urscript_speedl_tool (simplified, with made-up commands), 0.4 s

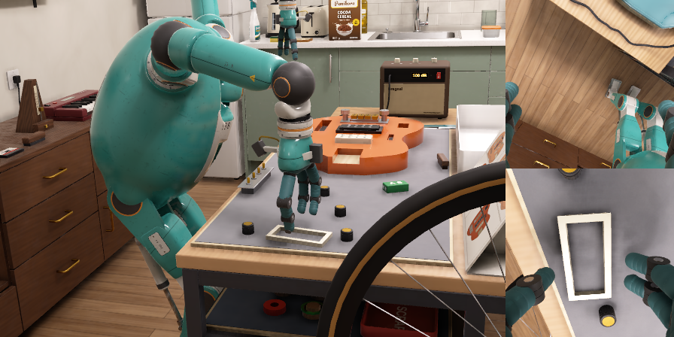R 63 411 1066, 1 100 3, 44 -3 90, 66, tips 0 -42 145, 12 41 146, -12 41 146. L 112 270 2228, 0 100 0, 22 0 -98, 126, tips 0 75 145, 12 -74 147, -12 -74 147. Base. Camera 1324, -1 29 96, 100 4 0

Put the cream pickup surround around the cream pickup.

right: speedl(in_tool([0.000, -0.004, 0.005, 0.00, 0.00, 0.00]), a=5)
right: rq_move(121)
right: set_thumb([0.000, 0.000, 0.000])
right: set_index([0.000, 0.000, 0.000])
right: set_middle([0.000, 0.000, 0.000])
left: speedl(in_tool([0.000, 0.000, 0.000, 0.00, 0.00, 0.00]), a=5)
left: rq_move(0)
left: set_thumb([0.000, 0.000, 0.000])
left: set_index([0.000, 0.000, 0.000])
left: set_middle([0.000, 0.000, 0.000])
set_base([0.000, 0.000, 0.000])
